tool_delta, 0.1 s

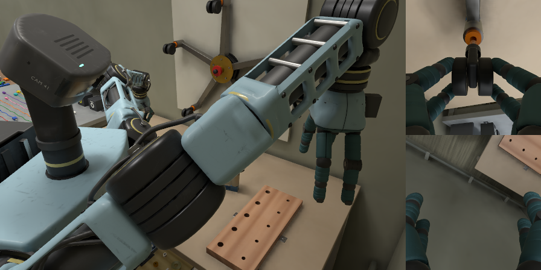R 188 256 374, 0 100 0, 15 0 99, 112, tips 19 -66 131, 19 66 131, -19 66 131, -19 -66 131. L -301 553 1224, -14 96 25, -85 1 -53, 36, tips 19 25 130, 19 -27 131, -19 -27 131, -19 26 131. Base. Camera 715, -1 46 89, 100 1 0

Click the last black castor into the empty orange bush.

R500500500 L502500504500499499485t500470487i500546473m500547472r500456475 B500500500
